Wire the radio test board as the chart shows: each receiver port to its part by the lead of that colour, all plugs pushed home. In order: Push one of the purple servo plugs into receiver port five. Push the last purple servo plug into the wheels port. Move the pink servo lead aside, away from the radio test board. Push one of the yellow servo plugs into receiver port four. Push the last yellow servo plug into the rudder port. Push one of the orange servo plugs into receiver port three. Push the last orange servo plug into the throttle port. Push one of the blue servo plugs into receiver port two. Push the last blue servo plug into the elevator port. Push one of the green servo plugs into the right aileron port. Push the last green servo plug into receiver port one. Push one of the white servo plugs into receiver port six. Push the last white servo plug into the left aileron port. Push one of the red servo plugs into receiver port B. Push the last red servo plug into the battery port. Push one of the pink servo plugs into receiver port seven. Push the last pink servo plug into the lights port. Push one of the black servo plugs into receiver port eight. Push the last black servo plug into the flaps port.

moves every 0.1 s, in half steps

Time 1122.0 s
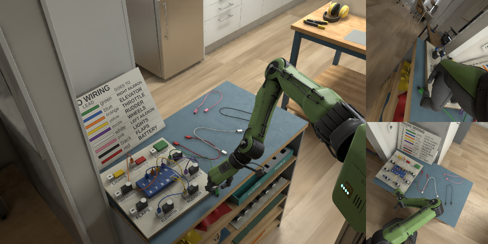C541 R522760446490599510407494464010t517529607i517565608m506543574r490540566e580670503

R494532509479494496500
R499526504482492500500
R500518500486492503500
R500514500491496506500
R498510502495498505500
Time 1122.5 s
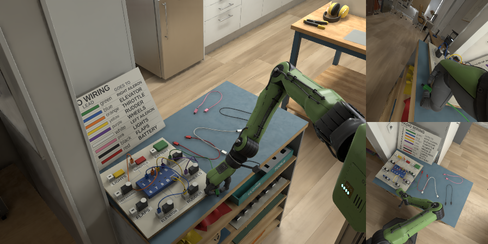C541 R521765446490599496409489460010t517529607i518565608m506543574r490540566e587676503

hold
R499504504
hold
hold
hold
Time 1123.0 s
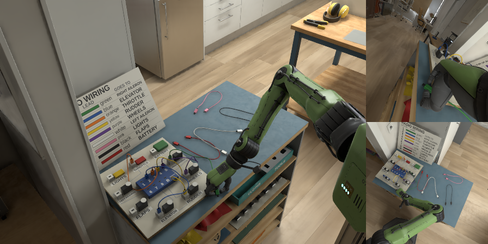C541 R521766446488599494410487459010t517529607i518565608m506543574r490540566e589678503

hold
Rt500505500i500496501
Ri500495500
hold
Ri500495500
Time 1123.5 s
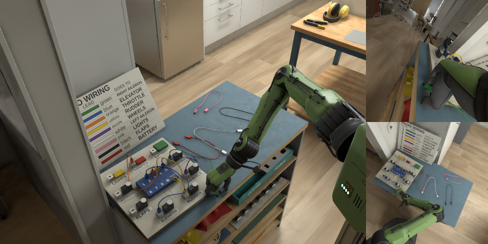C541 R521766446489599494409487460005t517533607i518561608m506543574r490540566e589678503

Rt500499499i500498499
Rt501501498i501496498m500500497r500500498
R498498502502502498500t501502497r500500497
R498490500505502495500t500505498i500496499m500500497
R498482498511504492500i500497499m500500497r500500497
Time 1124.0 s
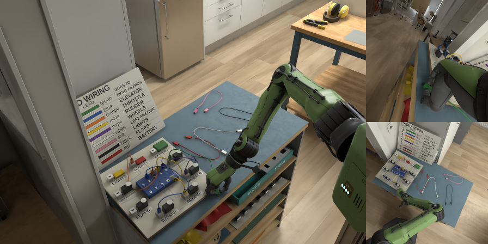C541 R521766446490599495409489460003t518533606i519558607m506543571r490540563e586676503

R499472496517508493500i500496499m500500497r500500497
R498466492520512498500m500500497
R502464491518510507500m500500497r500500497
R505472493512508512500m500500497
Rt501502499i501498499m500501498r500501498
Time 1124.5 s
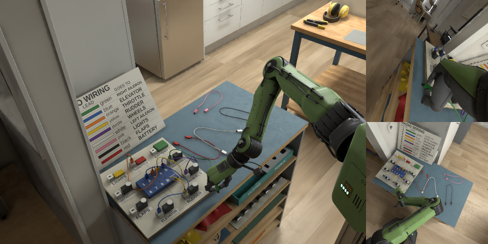C541 R521758445489599510406493466002t517534606i518558608m507543566r490540559e580670503

R502496500503502504500m500501500r500502500
hold
Ri500497499m500500502r500500501
hold
hold
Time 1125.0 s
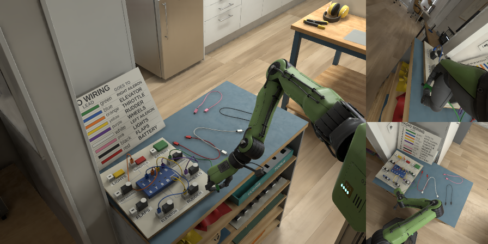C541 R521758445488599511406492467003t518534606i518559608m507544567r490541559e582672503

R500496498
R500486498e492480500
R500468498e492464500
R500454500e494450499
R502448502e496448499
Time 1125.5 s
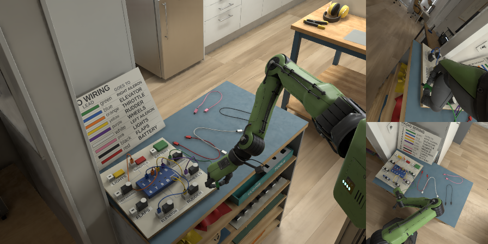C541 R521752445488599511406492467003t518534606i518559608m507544567r490541559e580665503

R502454502e504456501
R502468500e508470500
R500486500e504488501
Re500498500
hold
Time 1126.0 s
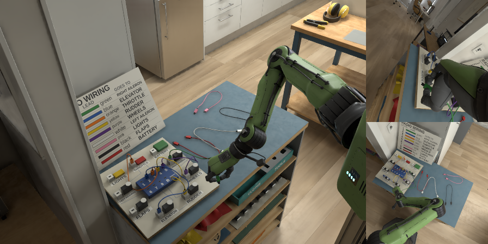C541 R521745445488599511406492467003t518534606i518559608m507544567r490541559e581659503

hold
hold
R496506521504510497500i501496498r500500501
R494514544503522495500t500503499r500501500
R492522553498530492500m500500499r500501499
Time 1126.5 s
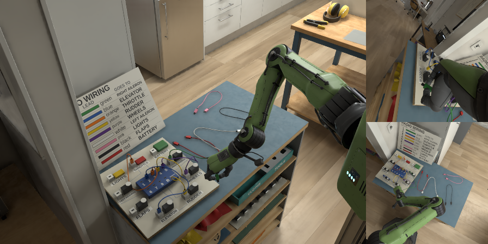C541 R521746448489599513404494471003t518534606i518558608m507544567r490541560e579657502

R495526546488530492500m500500498
R496532531478526492500
R498536521472520493500r500500499
R498540513469508496500
R500536508469498498500
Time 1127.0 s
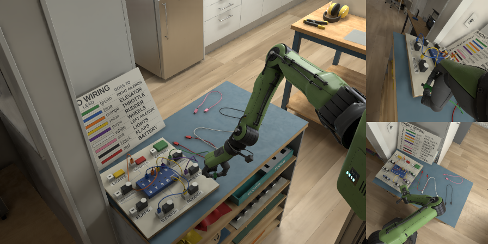C541 R520755457498600495400498493003t517534606i519558608m507544565r490542558e581658503

R501524504480496500500
hold
R500500498498498500500
hold
hold
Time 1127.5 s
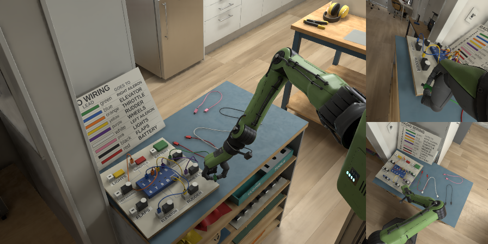C541 R520758457498599486400497491003t517534606i519558608m507544565r490542558e585661503

R500508502497502507500
R500516500496504511500
R502518500496504511500i501496498m500500499
R502516498496502509500t501503499
R498514498497502507500i500496498
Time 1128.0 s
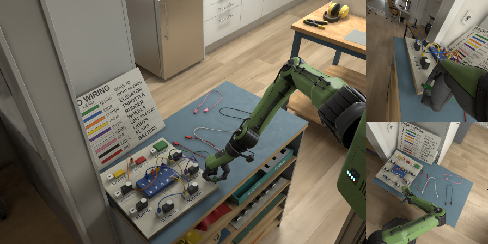C541 R520761457491598483401490494003t517534606i519558608m507544565r490542558e595672502

R498512498499502504500
hold
R502502500500500502500
hold
hold
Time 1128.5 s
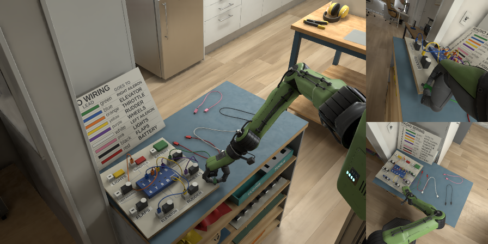C541 R520763457489598483401488494003t518533607i518558608m507544565r490542558e598676501

R500500500i500497499
Rt500501500i500499500
Rt500499500i500501500
Rt500497500i500502499
Rt500496500i500503499
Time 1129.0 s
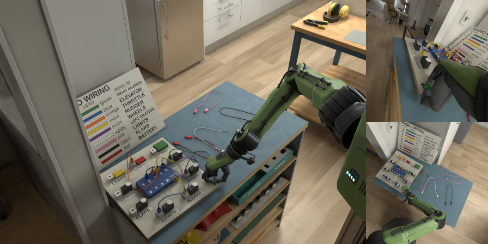C541 R520763457489598483401488494006t518531607i518560608m507544565r490542558e598676501

Rt500495501i499504500
Rt500498500i499505500m500499504r500499504
Rm500500506r500499505
R500498500m500500506r500499505
R500492500500500498500m500500505r500499504
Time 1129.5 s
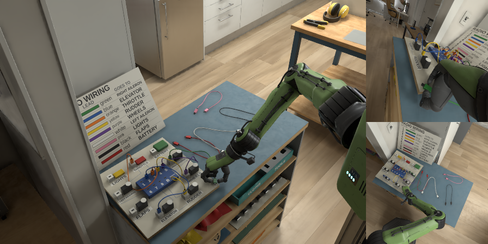C541 R520763457489598483401488494011t518529607i518565607m507544571r490541563e598676501

R500486500501500494500m500500504r500499503
R499478504506500491500
R499474506510504488500
R499474506514508487500
R499474506517510491500
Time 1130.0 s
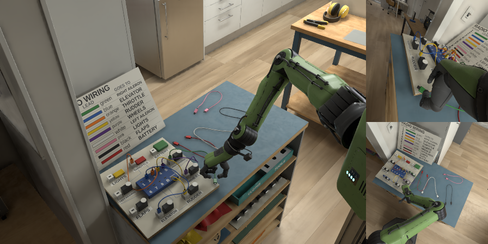C541 R520757458497600490400497497011t518529607i517565607m507544574r490540566e586662503

R499476504518510499500
R500480502515510505500
R502488500509506504500
hold
R500500500502500500500
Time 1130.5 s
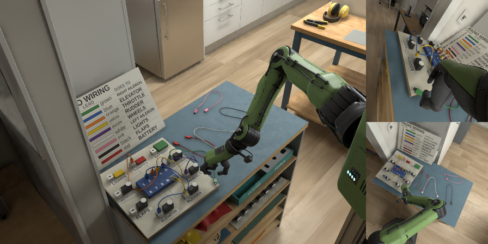C541 R520754459496600499400496503011t518529607i517565607m507544574r490540566e583659503

hold
hold
Ri500500501
Rt500498504i499504506
Rt500487513i497516515
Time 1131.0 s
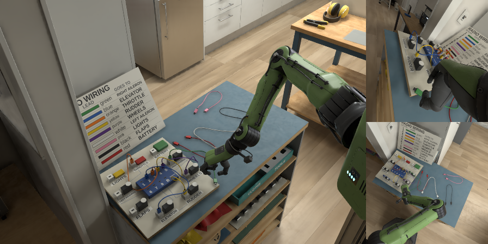C541 R520754459496600500400496503014t518527609i517568612m507544574r490540566e583660503

Rt501475518i498531516
Rt500467512i499534508
Rt498472504i501522501
Rt497484499i501509499
Rt497493498
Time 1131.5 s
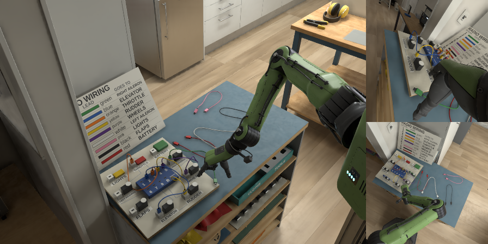C541 R520754459496600500400496503070t516490624i515605624m507544574r490540566e583660503

Rt499498499
R500498498502500500500t500504501i500497501
R501490494509498502500t500513501i499489501
R502480489517494503500t500516501i500488501
R502482487520484500500t500513500i500489500
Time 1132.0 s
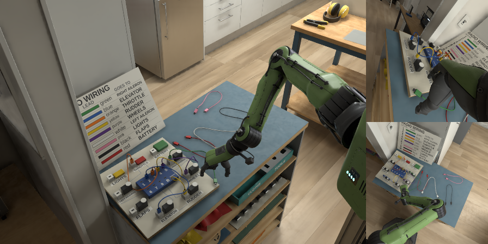C541 R520751458494600507400494499051t515502624i515592626m507544574r490540566e583660503

R500488488518472497500t500512500i500490500e469474496
R498498488513466495500t500514500i500490500
R496504491509464492500t500514500i500490500
R492512489500464492500t500511500i500490500
R488514488492466491500t500509500i500488500
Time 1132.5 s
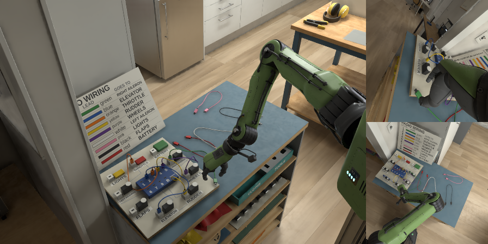C541 R519752456496599513404500472027t515519624i515578626m507544574r490540566e574652501

R488516492484470491500t500508500i500487500
R491512496479472488500t500509500i500493500
R494508501475476488500t500503500i500493500
R495504505471482489500t500503500
R498500509469486490500t500502499i500493498
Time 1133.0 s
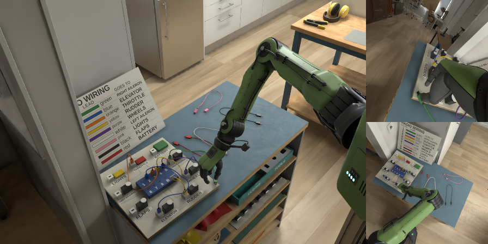C541 R517754455505600492414500449011t515528625i515564626m507544574r490540566e570649500

R503494514469488488500t500502500i500499499
R505490517467492488500
R509484523466496490500
R509482527464500491500
R512482530464506493500
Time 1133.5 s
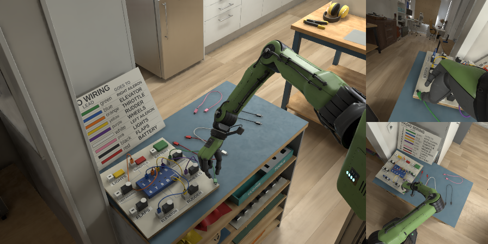C541 R519751459513593466416493446009t515530624i515563625m507544574r490540566e575653501

R512484528464512495500
R511488526467516496500
R509492525469518498500
R506498521469522500500
R506502519469524500500
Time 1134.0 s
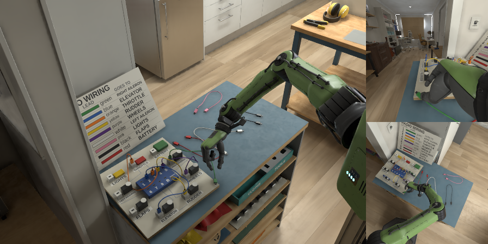C541 R521748465507577437408480465009t515530624i515563625m507544574r490540566e587664503

R506502519469524500500
R504502522469522498500
R504504522469522498500
R506506521469520498500
R508510519469520498500
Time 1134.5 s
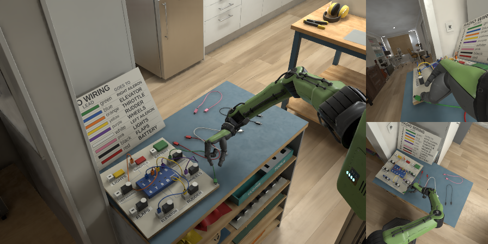C541 R522748469495559419404475487009t515530624i515563625m507544574r490540566e596679500

R507516503475518499500
R504522487482516501500
R499514484
R498506492
hold
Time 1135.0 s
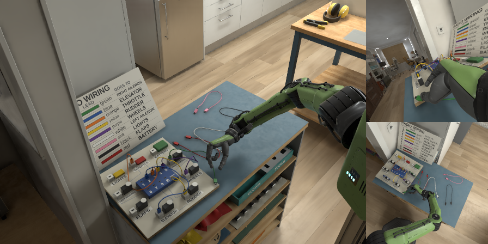C541 R522751468486548413403474501009t515530624i515563625m507544574r490540566e601688495

hold
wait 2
R500504500
R500516500e500516500
R500526500e500526500
R500526500e500526500
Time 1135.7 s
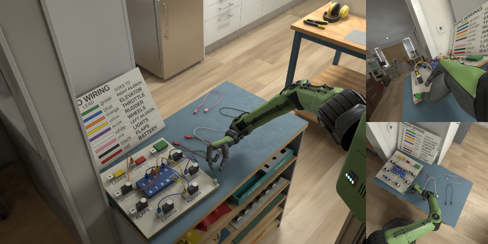C541 R522753468486548413403474501009t515530624i515563625m507544574r490540566e601690495

hold
hold
hold
hold
hold
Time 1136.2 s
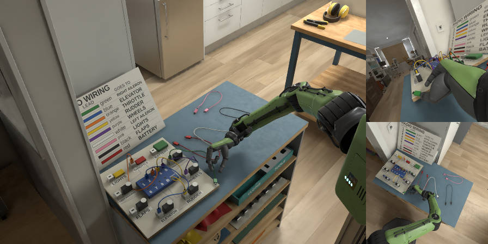C541 R522756468486548413403474501009t515530624i515563625m507544574r490540566e601692495

R497502486
R497502472
R497506466500502500500
R498510470500504500500
R498514478502506500500
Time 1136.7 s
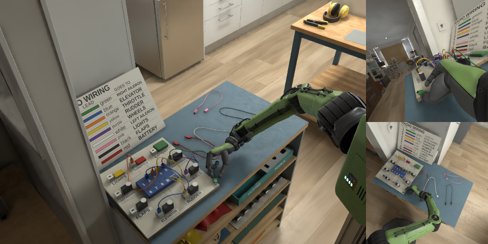C541 R521757462485548413403474503009t515530624i515563625m507544574r490540566e602693495

R497516486502506500500
R499516494502506502500
R499512494502504502500
R499506496
R500502498
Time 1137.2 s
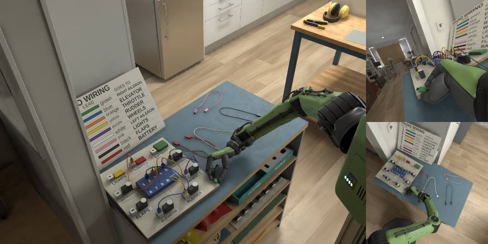C541 R521760460481549415404474506009t515530624i515563625m507544574r490540566e604696493

hold
R500502500500500500500
hold
hold
Rt500502500
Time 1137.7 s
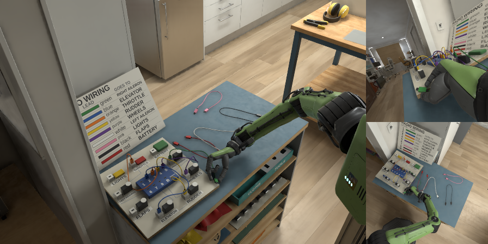C541 R521760460481549415404473506009t515530624i516563625m507544574r490540566e604696493

Rt500505500i500497501
hold
Rt500505500i500496500
Rt500505500i501493500
Rt500505500i501492500
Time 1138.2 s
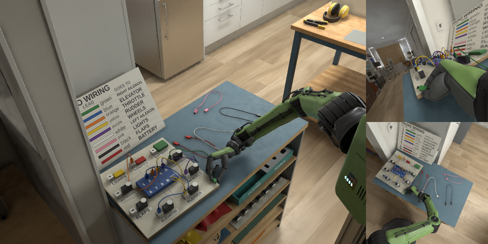C541 R521760460481549415404473506002t515536625i516561627m507544574r490540566e604696493

Rt500503499i501495498
Rt500510497i501488496m500500499r500500499
Rt501515495i502483494m500500497r500500497
hold
Rm500500497r500500497
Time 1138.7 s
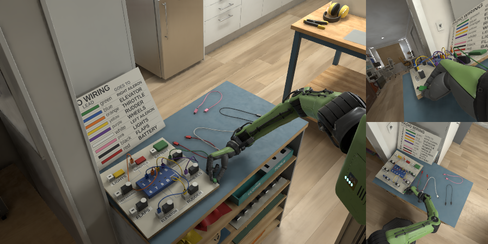C541 R521760460481549415404473506000t515537625i516560627m507544571r490540563e604696493

R502498500500498498500m500500497r500500497
R500492500m500500497
R500486500498494498500t501514496i502485495m500500497r500500497
R500478500496492499500t501510497i502488496m500500497r500501497
R500472500496490499500t501509498i502490497m500500497r500501498
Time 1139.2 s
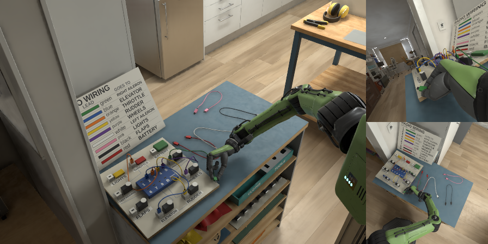C541 R521757460485547413403474503000t515536625i516559626m507544567r490541558e603694494

R498468500496488499500r500502500
R498476500496490499500m499500500
Rm500500501
hold
hold
R500498498
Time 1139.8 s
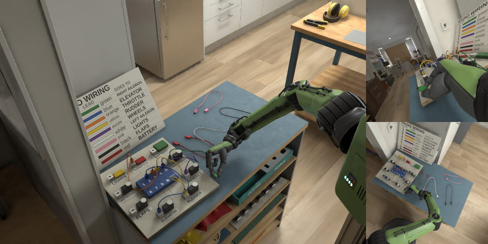C541 R521753460490546412403475498001t515536625i516559627m507544566r490542559e601691496

R500488498e500490500
R500472500m500500501r500499501e500472500
R500456500e498458500
R502444500e496450503
R502440498e494446503
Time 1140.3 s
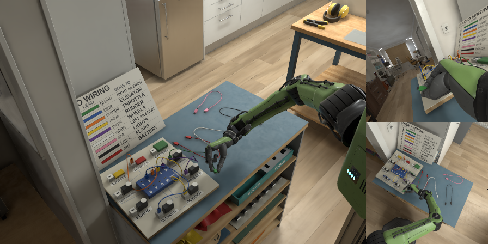C541 R521745460490545411403475498001t515536625i516559627m507544567r490541560e600683496

R502446500e498450502
R502450500e500452500
R502452500e500454500
R502454500e502456500
R502464500e506462497
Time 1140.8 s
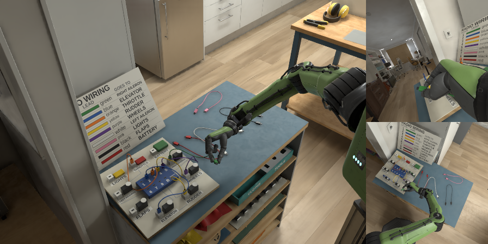C541 R521732460491545411403475497001t515536625i516559627m507544567r490541560e600671496

R502482500e504480497
hold
hold
hold
hold
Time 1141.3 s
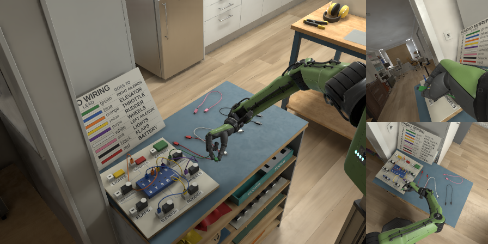C541 R521730461490546412403475498001t515536625i516559627m507544567r490541560e600668496

hold
R489472498501490504500
R481444498504480509500t501513496i501487496m500500499r500501499
R473428497507472513500i502486496m500500498r500501498
R473426497509470517500t501514496m500500497
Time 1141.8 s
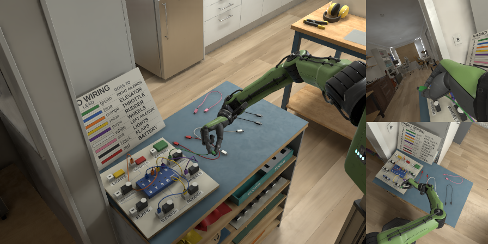C541 R517719460499548412406469484000t515536625i516559627m507544566r490542558e595662499

R469428496512472520500r499501498
R466434494512474522500m500501498
R460442494515480526500m500501498r500501498
R454450493518488529500
R449460491518496531500
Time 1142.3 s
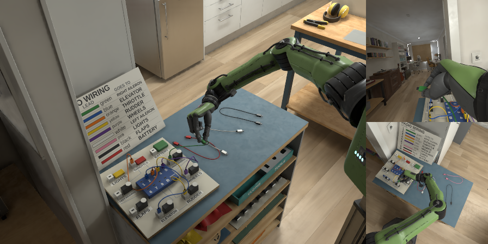C541 R507705459502561421420454462001t514536625i516559627m507545563r490543556e584651501

R450472493518502531500i502485495
R450482493518508531500t502516495i502483494
R450488495518512531500t502514496i502485495
R452494493516514531500
R452498493516514531500t502513496i502486495
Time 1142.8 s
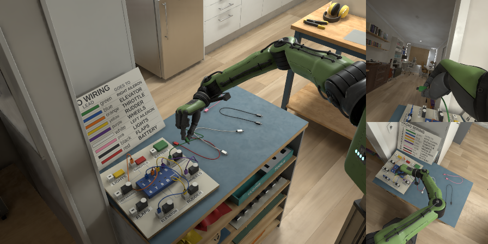C541 R495701458481570431431441459001t515536626i517559627m507545563r490543556e582650501

R452502493516516530500t502514495i502485495
R452500493516516530500t502513496i502486496
R454500493516518530500
R456500492514520530500i501486495
R454500493516522528500
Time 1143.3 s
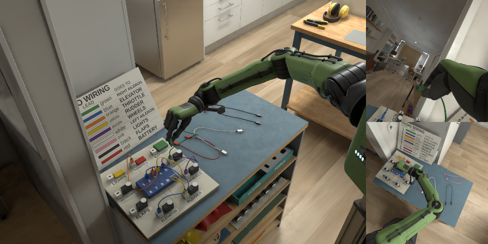C541 R480701457451569448443429460001t515536625i516558627m507545563r490543556e582658498

R453500491516522528500
R453502491515522526500t502515495i502486495
R451504491515524524500t502517494i503484494
R449504491516526521500t501514496i502487496
R449504490518526521500i502485495
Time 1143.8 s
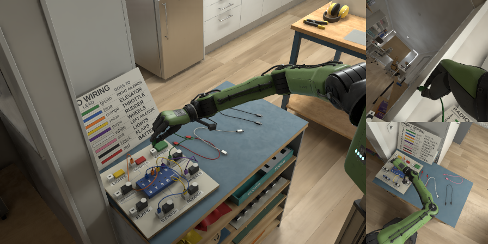C541 R467702456428563470450423460001t515536625i516559627m507545563r490543556e582670492

R449506490520528517500t502516495i503483494
R451512489519528513500t502518494i503481493
R453522491520530508500t502516494i503483494
R457532490523528504500t502514495i502485495
R466542490526528497500
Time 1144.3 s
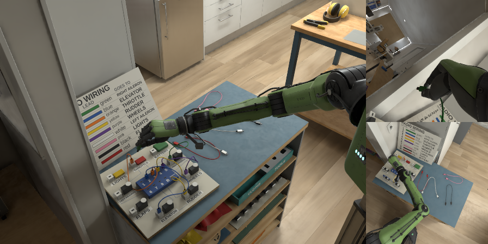C541 R456706455419559498447426459001t515536625i516559627m507545563r490543556e578685479

R473548489527524491500t502516495i503483494
R482552489528520488500t501514496i502485495
R486554491530516486500t501513496i502486495
R491556494531514482500
R495556495531512480500
